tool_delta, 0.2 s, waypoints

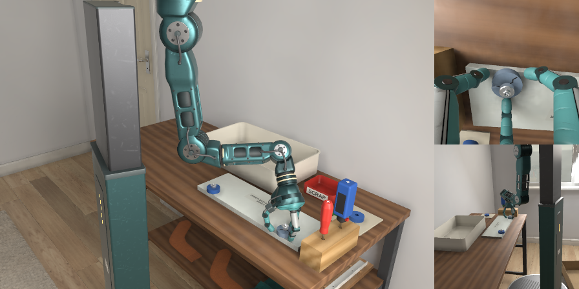R 218 733 1009, 1 100 0, -29 0 96, 63, tips 0 -39 152, 35 20 152, -34 20 152. Base. Camera 1548, 0 41 91, 100 -1 0

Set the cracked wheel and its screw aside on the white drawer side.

R500500500500500500491t500505500i496498500m504498500 B500500500
